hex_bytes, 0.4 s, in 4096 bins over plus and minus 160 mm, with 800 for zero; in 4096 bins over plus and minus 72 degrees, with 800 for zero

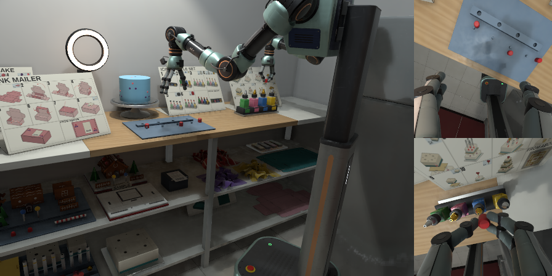R 389 251 1956, 0 100 0, 93 0 37, 11, tips 0 -15 145, 12 14 146, -12 13 146. L -134 246 1400, 0 100 0, 57 0 82, 126, tips 0 75 145, 12 -74 147, -12 -74 147. Base. Camera 466, 2 32 95, 100 -6 0

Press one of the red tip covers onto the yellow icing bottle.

7FE7FC7FE800800800FFF8008008008008008008008008008017FB8028008008000008008008008008008008008008007F27F27E5
